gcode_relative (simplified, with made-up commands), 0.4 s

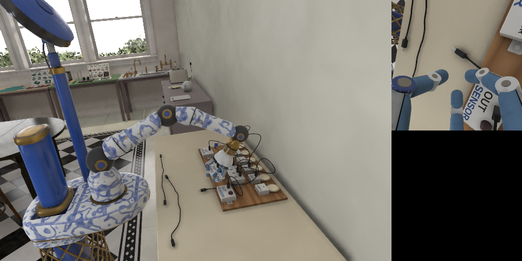R 537 19 95, -51 13 -85, 83 -17 -53, 27, tips 0 -22 146, 18 11 147, -19 11 146. Base. Camera 361 -984 750, 11 92 -38, 98 -15 -9

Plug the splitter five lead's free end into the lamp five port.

G91 G1 X-11.7 Y5.8 Z-30.1 A-0.8 B2.7 C-2.0 S27.6
